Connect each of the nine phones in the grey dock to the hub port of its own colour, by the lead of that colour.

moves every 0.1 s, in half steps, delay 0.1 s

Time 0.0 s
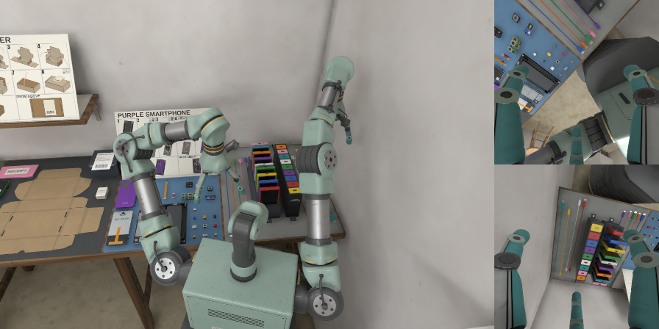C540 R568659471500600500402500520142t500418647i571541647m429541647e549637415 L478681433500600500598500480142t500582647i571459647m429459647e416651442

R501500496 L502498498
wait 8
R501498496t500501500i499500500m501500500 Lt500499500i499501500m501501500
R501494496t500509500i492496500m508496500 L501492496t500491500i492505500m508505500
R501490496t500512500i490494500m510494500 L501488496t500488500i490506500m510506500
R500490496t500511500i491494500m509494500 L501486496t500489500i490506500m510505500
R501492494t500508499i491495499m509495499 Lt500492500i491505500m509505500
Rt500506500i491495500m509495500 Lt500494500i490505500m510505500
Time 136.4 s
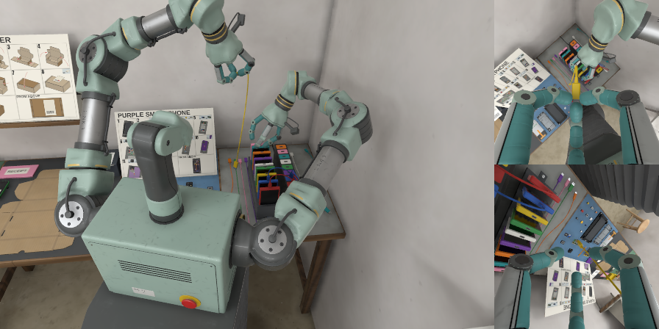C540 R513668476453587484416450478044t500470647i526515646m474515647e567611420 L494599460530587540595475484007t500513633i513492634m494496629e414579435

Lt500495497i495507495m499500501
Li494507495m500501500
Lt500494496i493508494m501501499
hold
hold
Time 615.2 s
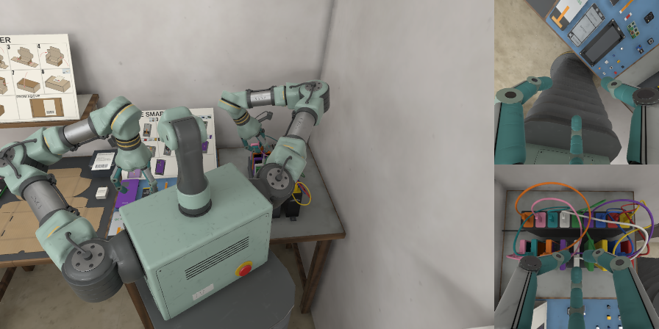C540 R518690496550587506468525409022t500481646i516509646m484509647e556625477 L426665417500600500514500599081t500548646i542476646m458475647e363631398

R494498497t500504500i496498500m504498500
R492498497t500504500i496498500m504498500
R492498497t500504500i496498500m504498500
R491498495t500504500i496497500m504497500
R491500495t500504500i496497500m505497500
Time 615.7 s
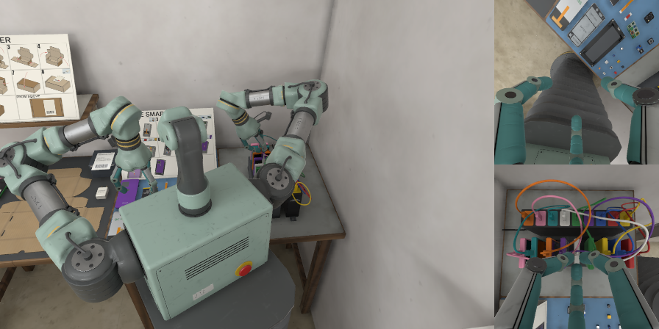C540 R516690496550587506468525409009t500488646i511506647m490506647e554625477 L426665417500600500514500599081t500548646i542476646m458475647e363631398

R491500495t500504500i496497500m505497500
R492500497t500504500i495497500m505497500
R492502497t500505500
R492504497t500504498i494497497m506497497
R494518497t500505498i493496496m507496496
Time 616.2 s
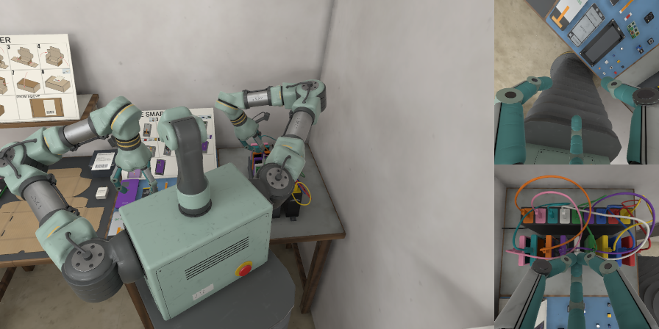C540 R515691496550587506468525409000t500492647i507504648m493504648e553625478 L426665417500600500514500599081t500548646i542476646m458475647e363631398

R496530497i493496496m508496496
R498542496t500505498
R501548496
R504544498m507496496
R508534497
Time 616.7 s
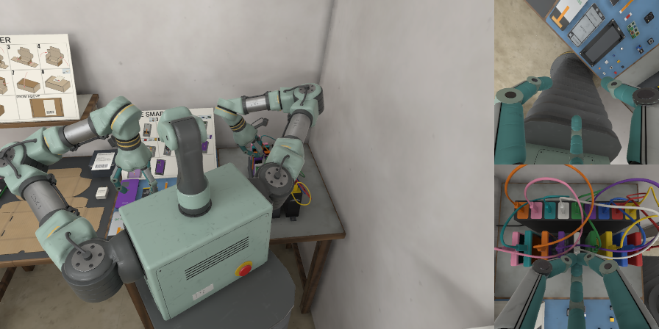C540 R514698496550587506468525409000t500492647i507503647m494503648e552629479 L426665417500600500514500599081t500548646i542476646m458475647e363631398

R510520499
R512510499
Rt500510495i486492492m514492491
Rt500523485i471484476m529483475
Rt500533473i461478457m540477456
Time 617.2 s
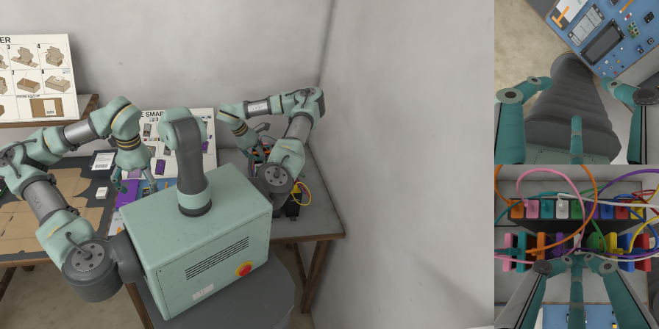C540 R516702496550587506468525409000t500493647i506503647m494503648e553632479 L426665417500600500514500599081t500548646i542476646m458475647e363631398

Rt500534472i460477455m541477454
Rt500533473m540477454
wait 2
R501500496
R501504496
R503508496
R506508497
R508510497t500529478i464479462m537478461
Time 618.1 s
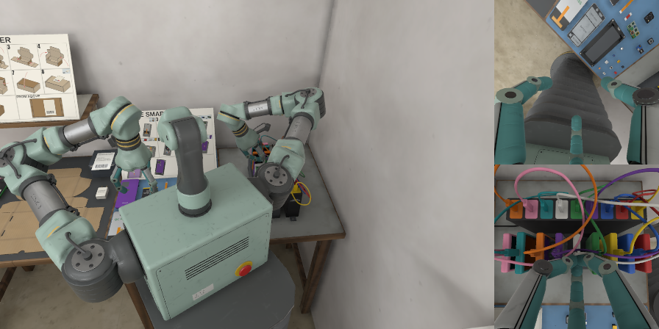C540 R516703496550587506468525409000t500495646i505503647m495503647e554632479 L426665417500600500514500599081t500548646i542476646m458475647e363631398

Rt500526481i467481468m534480467
R508510497t500523485i470483474m530482473
Rt500519488i474485479m526484478
Rt500516491i479488484m522487484
Rt500512494i484490489m517490489
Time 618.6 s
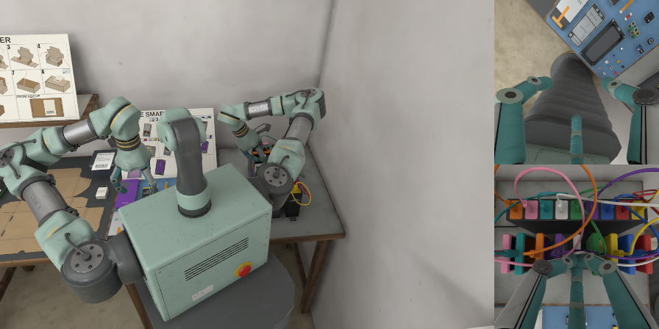C540 R517703496550587506468525409000t500494646i505503647m495503647e554633479 L426665417500600500514500599081t500548646i542476646m458475647e364631399

Rt500508496i489494493m512493493
Rt500506497i491495495m509494494
hold
R506508497
Rm510494494
R508510497
R508512497
R510516497
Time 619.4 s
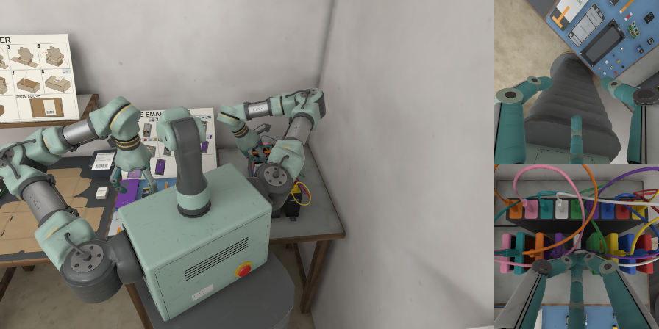C540 R516703496550587506468525409000t500493646i506503647m494503648e554633479 L426665417500600500514500599081t500548646i542476646m458475647e363631398

R510518499
R512520499
R510514499i490494494m511494494
R506504499500502500500t500508496i489493493m512493493
Rt500508496i488492492m513492492
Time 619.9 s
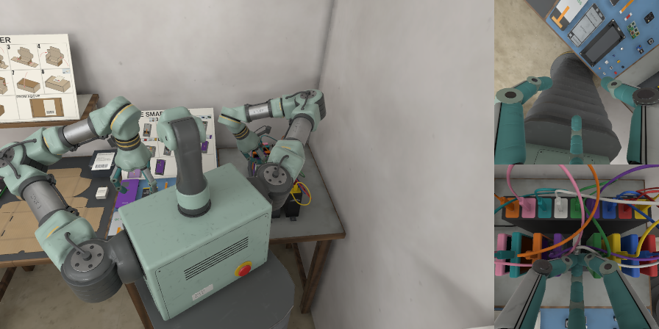C540 R517705496550587506468525409000t500494646i506504648m494504648e554634479 L426665417500600500514500599081t500548646i542476646m458475647e363631398

Rt500509496i487492492m514491491
Rt500510495i486491491m515491490
Rt500511494i485490490m516490489
R506502497i484490489m517489488
Rt500512493i482489488m518489487
R504500498t500513493i481488487m519488487
R498500496t500514492i481488486m520488486
R492498497i480487485m521487485
R485498496t500515491i479487484m522487484
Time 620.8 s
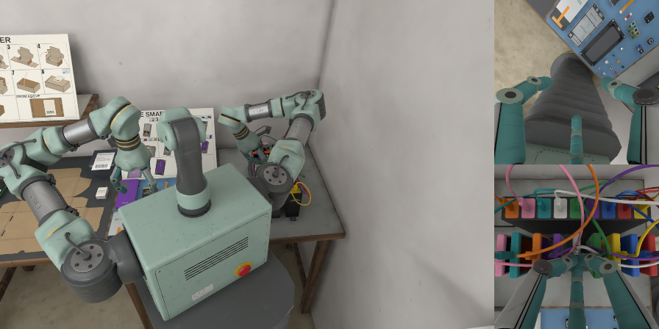C540 R517705496550586506467525409000t500494646i506504647m495504648e554634479 L426665417500600500514500599081t500548646i542476646m458475647e364631399

R481490494t500516490i478486483m522486483
R481480494t500517490i477486482m523486482
R481470494
R483466494t500519488i475485480m525485480
R489470495t500519488i474485480m526485479
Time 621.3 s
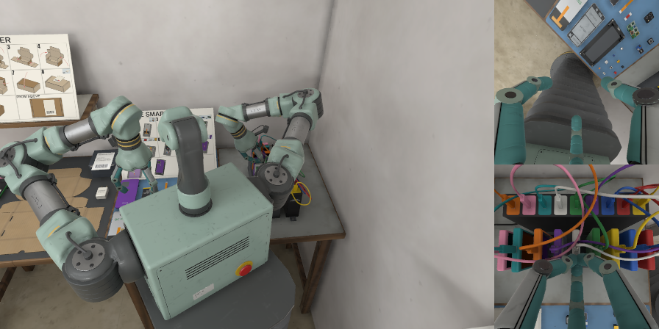C540 R514704496550586506467525409000t500494646i506503647m495503647e552633480 L426665417500600500514500599081t500548646i542476646m458475647e363631398

Rt500520487i474485478m527484477
Rt500521487i473484478
R500494498t500521486i472484476m528483475
Rt500522485i471483475m529483474
Rt500520487i474485478m527484477
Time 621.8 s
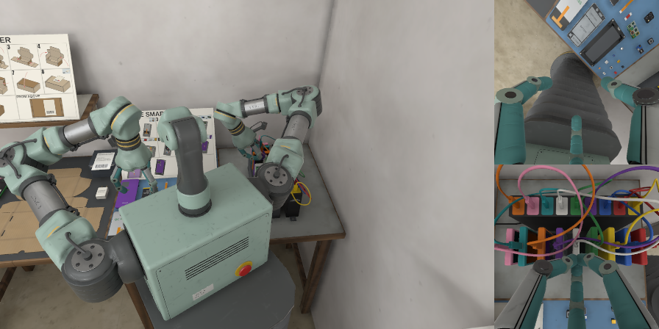C540 R513701496550587506467525409000t500494646i505503647m495503647e551631480 L426665417500600500514500599081t500548646i542476646m458475647e363631398

Rt500513492i481488486m520489486
Rt500507496i489493493m512494493
Rt500501499i496497497m505498497
R502498498i496497497m505498497 L504498498 B501501500
R508498499t500502498i496497497 L510498499 B502503500
R516498498 L516498498 B503507500
R520496499m505498497 L520500499 B504509500
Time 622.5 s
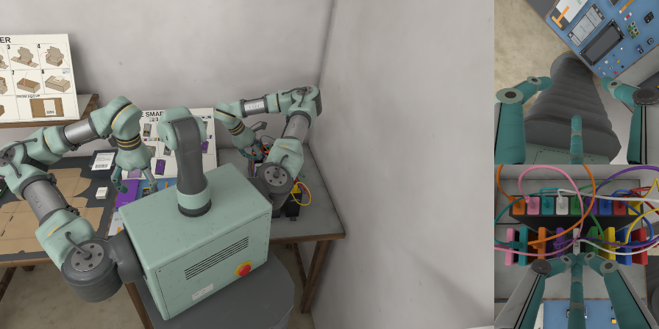C540 R513701496550587506467525409000t500492646i507503647m494504648e550631480 L426665417500600500514500599081t500548646i542476646m458475647e363631399

R522494497 L522498497 B505510500
R520496498 L520498498 B504508500
R518498500 L516498500 B503505500
L512498499
hold
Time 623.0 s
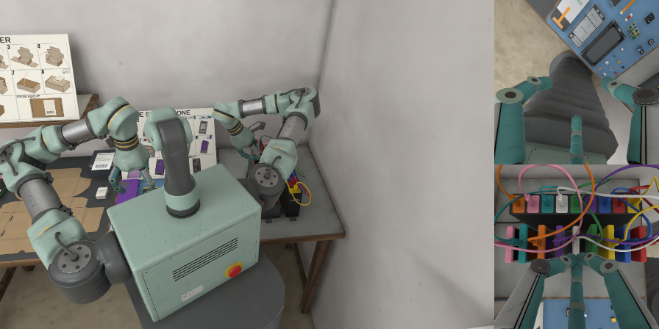C540 R512700495550586506467525409000t500492646i507503647m494504647e550631478 L425665417500600500514500599081t500548646i542476646m458475647e362631401

hold
hold
hold
Ri496497497
hold
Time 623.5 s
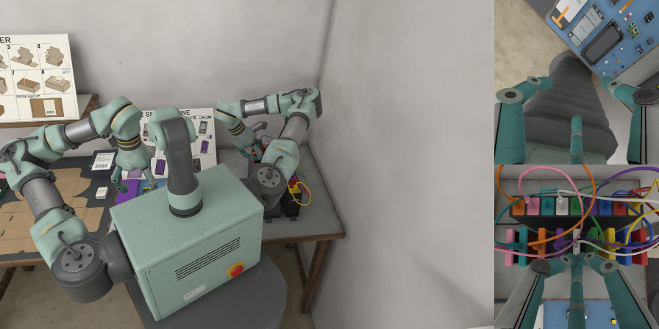C540 R513700496550587506467525409000t500492646i507503647m494504647e550631478 L426665417500600500514500599081t500548646i542476646m458475647e362631402

hold
hold
R501490496
R501480494
R499462492
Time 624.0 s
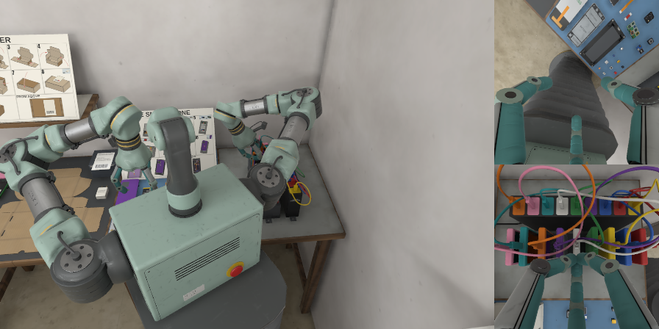C540 R513700496550587506467525409000t500492646i507503647m494504647e550631478 L426665417500600500514500599081t500548646i542476646m458475647e363631402

R499450494500498502500
R503444496497490506500t500499499i500499498m501500498
R508448497493478511500t500492500i507503499m493504499 L500498496
R514458498488464518500t500488500i511506500m488507500
R518468498485452522500
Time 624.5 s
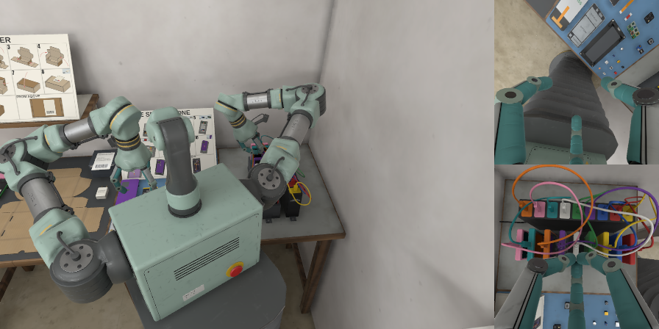C540 R514692495546588507472522407006t500488646i510504645m492505646e553627476 L426665417500600500514500599081t500548646i542476646m458475647e362631402

R520474499483444526500
R522476499481440529500
R522478499481438529500t500500501i500501501m499500500
R522482499481438529500i499501500
R522490501482438531500m501500500
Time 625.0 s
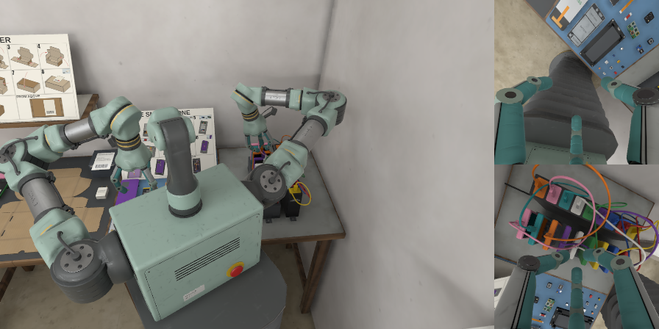C540 R517687496527596509506508401025t500480646i518509647m482510647e566628468 L426665417500600500514500599081t500548646i542476646m458475647e362631402

R520500501482438531500m501500500
R520512499481440529500t500501500i499500500m501499500
R516520500483444526500
R514522500486456520500
R508516499490470515500
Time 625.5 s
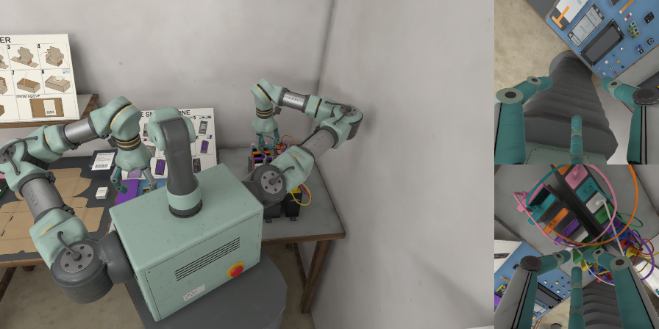C540 R520689496505600503544501410023t500481647i517510647m483510647e577636460 L426665417500600500514500599081t500548646i542476646m458475647e362631402

R504508498
R501502496497492504500
hold
hold
hold
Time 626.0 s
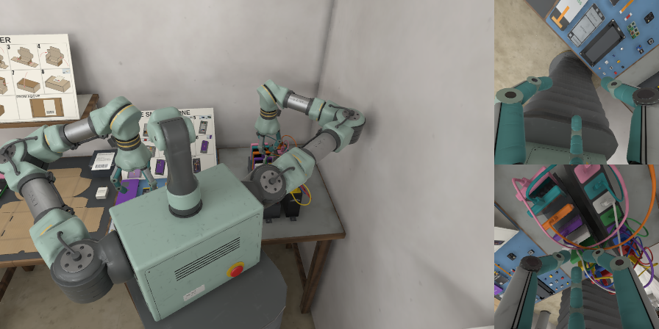C540 R521691496500600500553500415023t500481647i517510647m483509647e580638458 L426665417500600500514500599081t500548646i542476646m458475647e362631402

hold
R497498494501498492500t500498500i501501500m499501500
R497498490502494484500
R494498485502490471500
R492496483503488463500
R492496481503486459500
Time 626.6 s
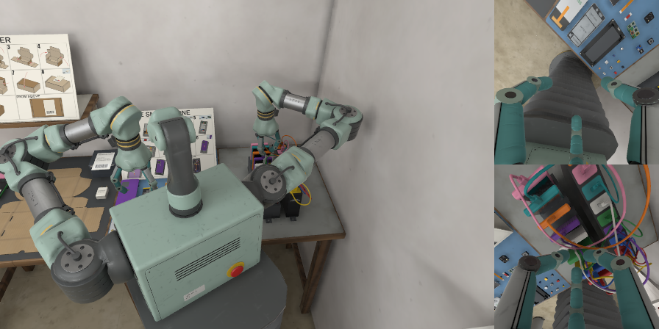C540 R521692495509600501555496417025t500479647i517510647m482510647e578636459 L426665417500600500514500599081t500548646i542476646m458475647e362631402

R492498481503486461500
R494502483502490469500
R497506488501494480500
R499512492
R500518496t500497500i504502500m497502500e485496510
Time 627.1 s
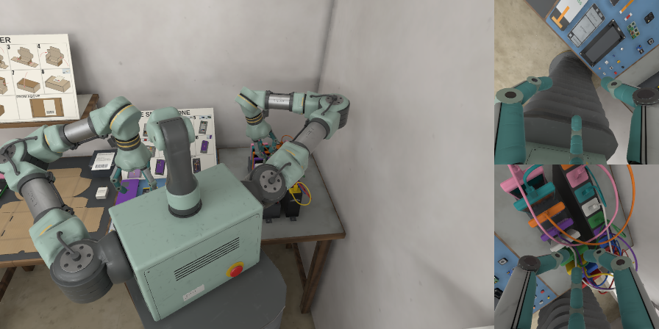C540 R520692493530595504559485421026t500479647i518511647m482510647e569631466 L425665417500600500514500599081t500548646i542476646m458475647e362631402

R498520496
R496520499t500497500
R494520499
R494520499t500498500i501501500m498501500
R494520497
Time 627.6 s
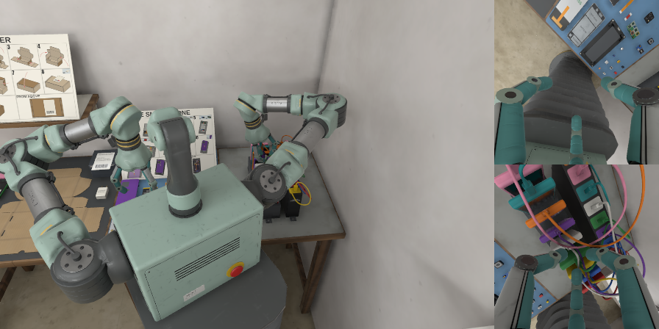C540 R520697493531595503559484421033t500476647i521512647m480512647e568631467 L426665417500600500514500599081t500548646i542476646m458475647e362631402

R496518497i501500500
R497518494
R497516494
R497512492
R497506494
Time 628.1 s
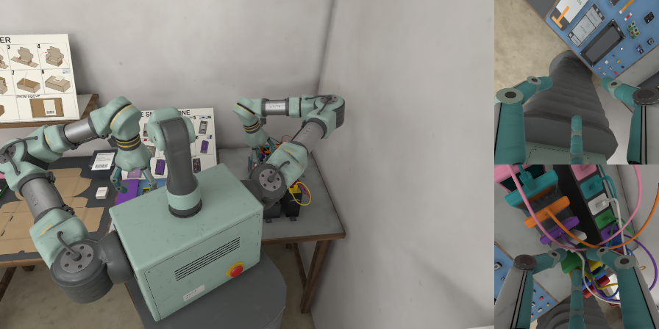C540 R519701493531595503559484421035t500474647i522513647m478513647e567632468 L426665417500600500514500599081t500548646i542476646m458475647e362631402

hold
hold
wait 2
R502498500t500509500i492496500m508495500
R502498502t500502499i497499499m503498499
R502498504t500506498i493496497m508495497
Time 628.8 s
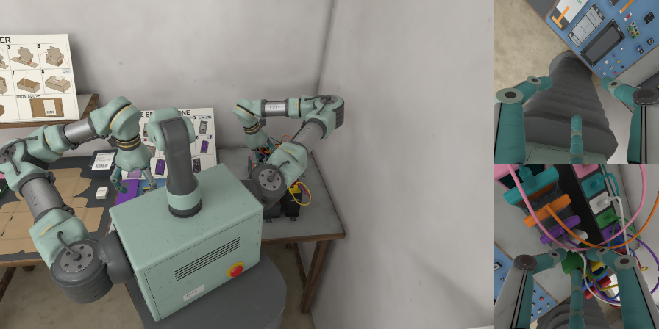C540 R519701493530595504559484421033t500476647i521512647m479512647e567632469 L426665417500600500514500599081t500548646i542476646m458475647e362631402

R505496505t500505500i495497500m505497500
R505496505t500504501i497498501m503498501
R505496507t500503501m502499501
R505496507t500501500i499499500
R505496507t500505498i494496497m506497497
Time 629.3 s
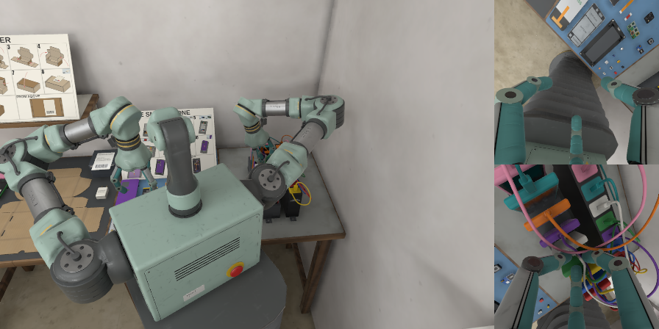C540 R520702494530595503559484421018t500483647i515509647m486508647e567633468 L426665417500600500514500599081t500548646i542476646m458475647e362631402

R505496507t500502500i497498500m502499500
R505498505t500502499i497498499m503498499
R502498504t500504498i494496497m506497497
R502498502t500508496i490494494m510494494
Rm509495495
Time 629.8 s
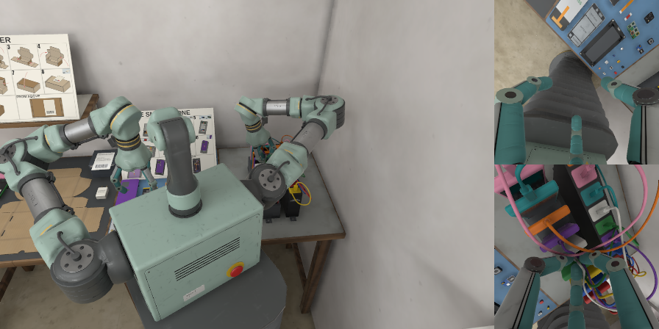C540 R521702496530595503559484421009t500487645i511507646m490505645e567633468 L426665417500600500514500599081t500548646i542476646m458475647e362631402

hold
Rt500504499i495496497
Rt500501500i498498499m502499499
Rt500499501i500500501m499501501
Ri500499500
